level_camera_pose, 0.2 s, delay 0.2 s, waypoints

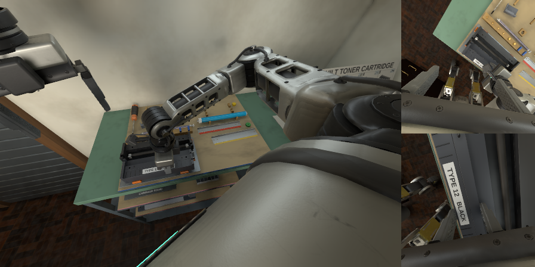R -117 438 214, -8 100 -2, -22 0 98, 46. L -251 181 188, 0 100 0, 79 0 61, 110. Base. Head -38 51. Camera 498, 0 78 63, 100 0 0
R471610304492600498478500598046 L437545297500600500579500561110 B500500500 E500500

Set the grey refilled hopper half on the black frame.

R471610304493600498478500598056 E503499
